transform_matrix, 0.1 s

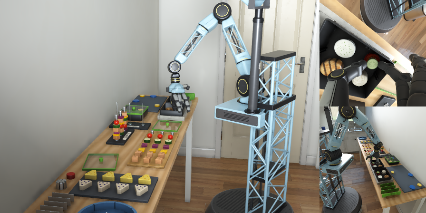R 454 232 935, -19 11 -98, -86 46 22, 30, tips 0 -29 176, 30 105 170, 0 25 178, -30 106 171. Base. Camera -1099 2315 1688, 61 -75 -27, -77 -63 0
matrix: -0.476 -0.858 -0.192 0.454 -0.880 0.463 0.110 0.232 -0.005 0.221 -0.975 0.935; gripper: 0.030; thumb: 0.000 -0.029 0.176; index: 0.030 0.105 0.170; middle: 0.000 0.025 0.178; ring: -0.030 0.106 0.171
base: 0.000 0.000 0.000

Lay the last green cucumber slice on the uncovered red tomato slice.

matrix: -0.476 -0.859 -0.191 0.454 -0.880 0.463 0.110 0.232 -0.006 0.220 -0.975 0.935; gripper: 0.015; thumb: 0.000 -0.027 0.176; index: 0.030 0.106 0.170; middle: 0.000 0.022 0.177
